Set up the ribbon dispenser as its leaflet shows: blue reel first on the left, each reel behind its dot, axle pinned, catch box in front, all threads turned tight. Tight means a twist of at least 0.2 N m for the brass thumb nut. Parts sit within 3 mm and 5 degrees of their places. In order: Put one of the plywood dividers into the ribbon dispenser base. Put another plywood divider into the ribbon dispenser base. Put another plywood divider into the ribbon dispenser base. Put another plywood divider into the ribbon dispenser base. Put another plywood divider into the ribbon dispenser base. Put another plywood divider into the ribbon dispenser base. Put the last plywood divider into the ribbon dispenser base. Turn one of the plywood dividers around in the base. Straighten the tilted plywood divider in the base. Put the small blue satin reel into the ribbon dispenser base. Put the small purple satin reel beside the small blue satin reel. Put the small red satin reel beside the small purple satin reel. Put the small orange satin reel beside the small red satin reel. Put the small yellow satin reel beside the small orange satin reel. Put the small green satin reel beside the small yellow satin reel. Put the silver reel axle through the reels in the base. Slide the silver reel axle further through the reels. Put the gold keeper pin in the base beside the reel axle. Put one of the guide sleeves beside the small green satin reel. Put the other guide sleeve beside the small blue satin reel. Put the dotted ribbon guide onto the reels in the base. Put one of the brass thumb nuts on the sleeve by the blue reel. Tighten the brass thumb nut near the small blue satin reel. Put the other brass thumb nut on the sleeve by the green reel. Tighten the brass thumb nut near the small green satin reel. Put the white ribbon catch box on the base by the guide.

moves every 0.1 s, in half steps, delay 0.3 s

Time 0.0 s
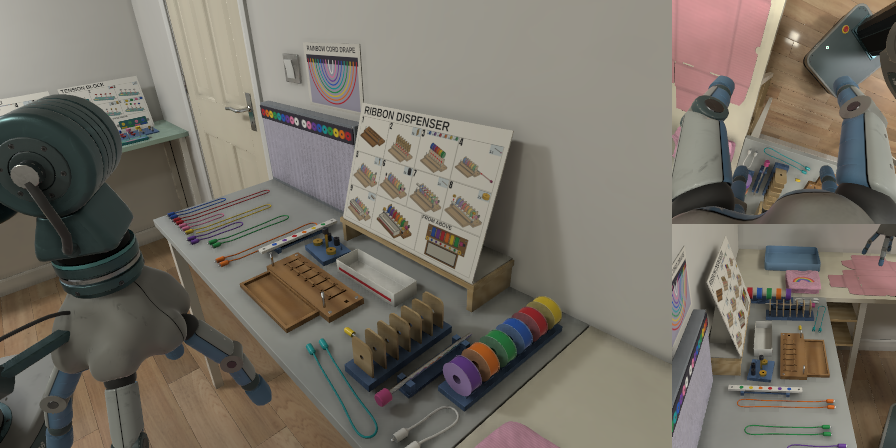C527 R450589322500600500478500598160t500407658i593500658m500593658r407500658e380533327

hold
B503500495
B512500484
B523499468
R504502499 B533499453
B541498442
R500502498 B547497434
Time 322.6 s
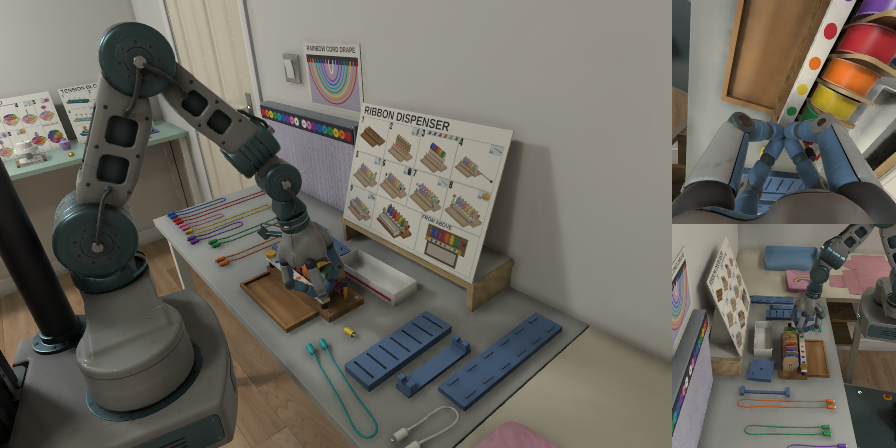C527 R480639436518598505596482523007t500487653i513500654m500513655r487500654e429518414

Rt500501500i494500496m500493494r506500496
Rt500491504i508500502m500508501r492500503
Rt500489505i511500504m500511503r489500504
Rt500487506i513500505m500513504r486500505
R500508500t500487506i511500504m500507502r488500504
R498492499t500486506i504500501r496500501
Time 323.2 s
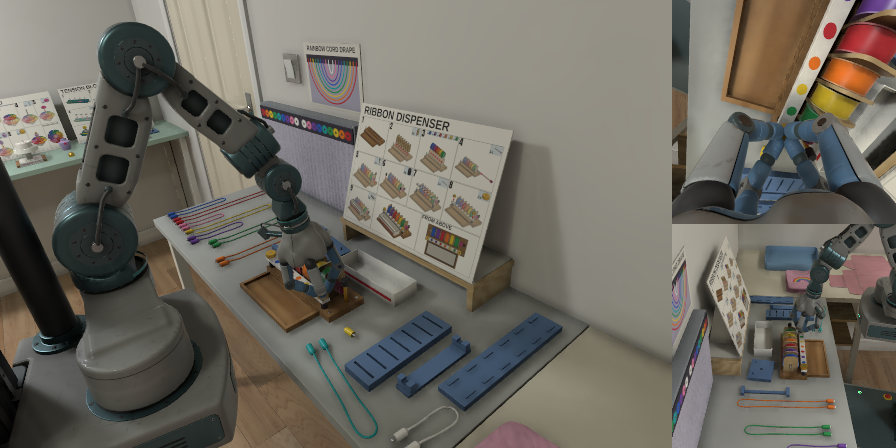C527 R480639436518598505596481522010t500486653i515500654m500515654r486500654e429518414

R498472499t500493505i496500500m500496500r504500500
R503444503t500505498i488500496m500491497r511500496
R507432509499504502500t500511496i487500495m500490496r512500495
R528450542499516508500t500507497i493500497m500495498r506500497
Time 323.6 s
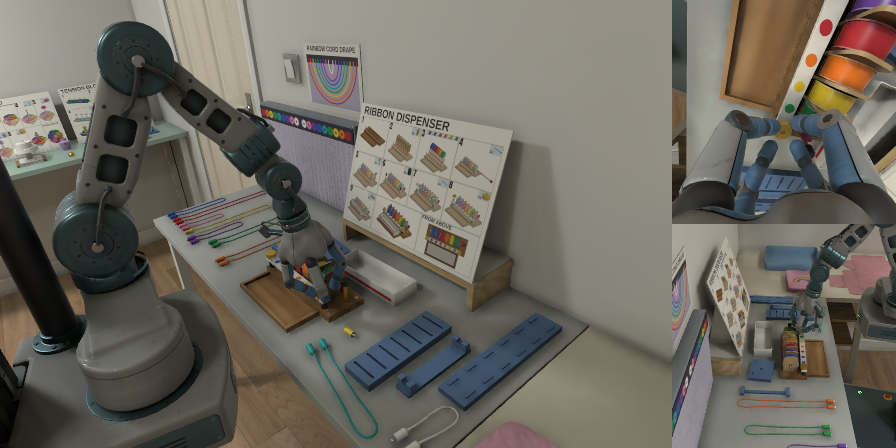C527 R480637436518598505596481521032t500473659i526500658m500524657r474500658e427517413

R555480577499528517500t500512494i485500492m500485492r515500492
R571502601499536523500t500501500i500500501m500500501r500500501e595542568
R574510602499538523500t500506497i490500495m500490495r509500496e605554572
R555532581499530517500t500494503i506500503m500506503r493500504e588554560
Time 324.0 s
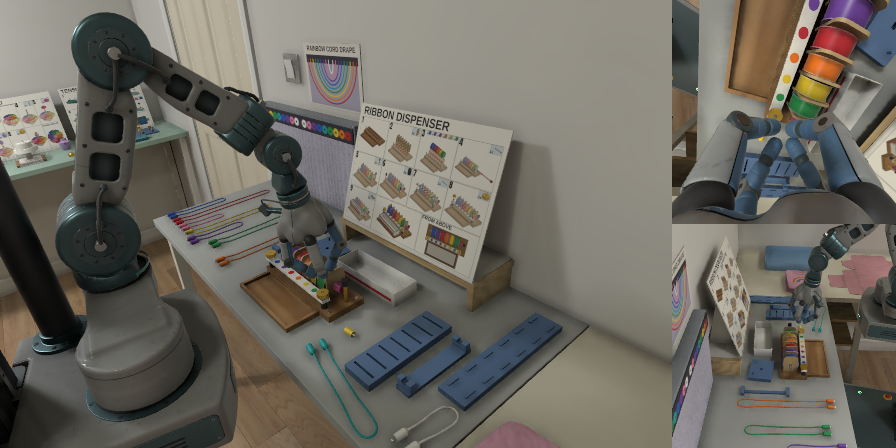C527 R484626442515599503598484514014t500482656i515500654m500516655r484500654e428516415

R537558552500518511500t500495503i509500504m500507504r492500504
R518562525502508505500m500508504
R505550509t500497502i506500503
R500530500
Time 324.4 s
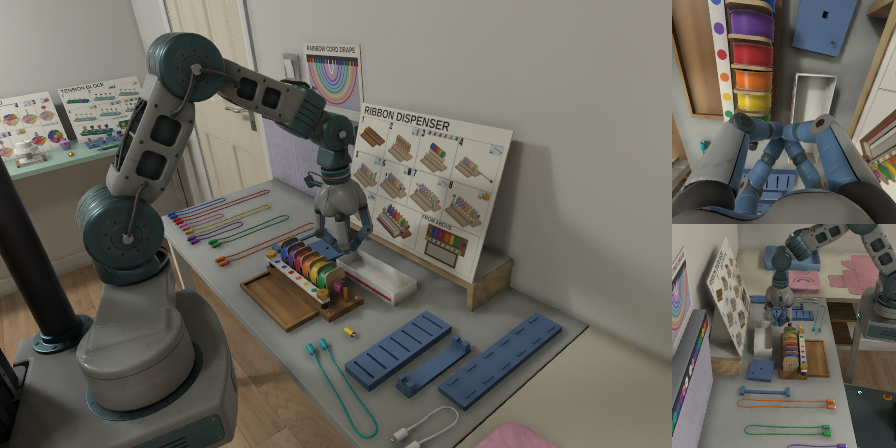C527 R496631461501600499600499491010t500484655i512500654m500513654r487500654e447527428

hold
hold
hold
hold
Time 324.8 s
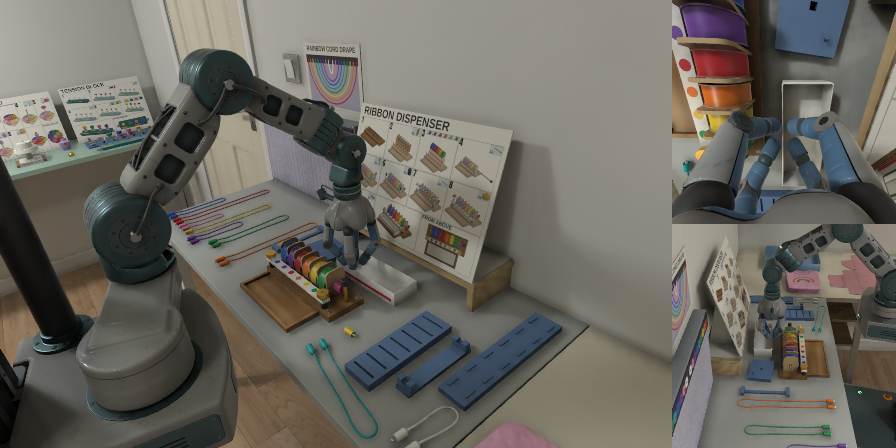C527 R498640463500600500599500488020t500480658i520500657m500520657r480500657e451531430

R512502481
R526504463
R534510454
R532518455
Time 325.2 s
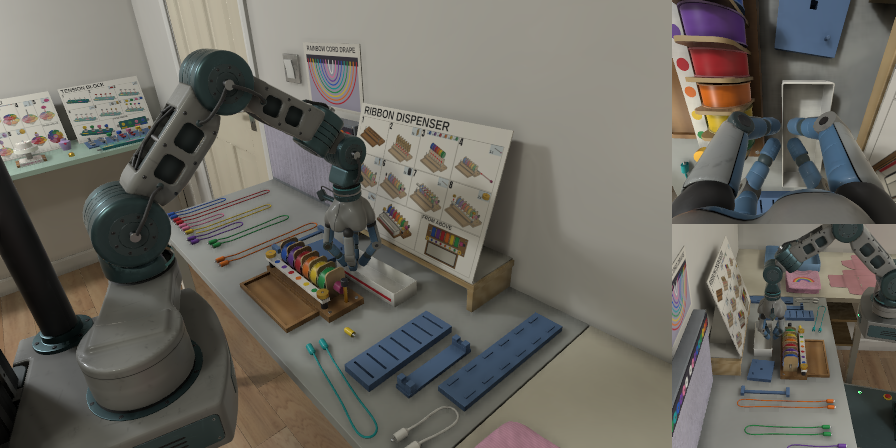C527 R498640463500600500599500489021t500480658i520500658m500520657r480500657e451530430

R520530472
R506534490
R500524500
hold
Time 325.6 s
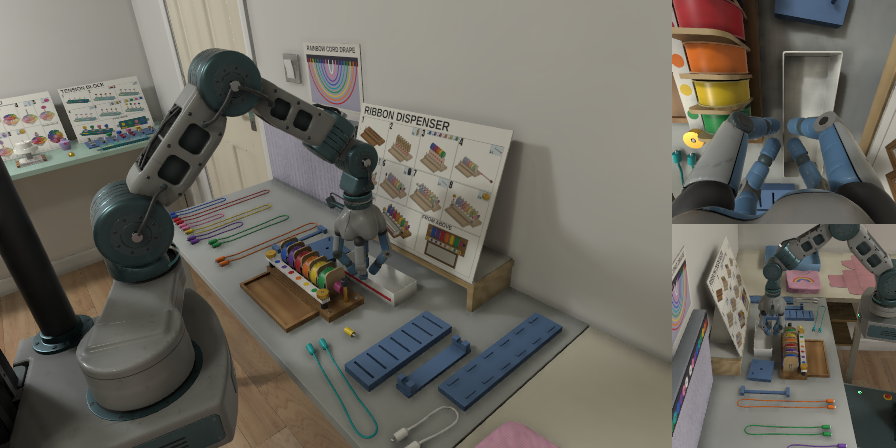C527 R504643454500600500599500489021t500480658i520500658m500520657r480500657e456532427

hold
Rt500505500i495500500m500495500r504500500
R500500500
Rt500506500i495500500r504500500
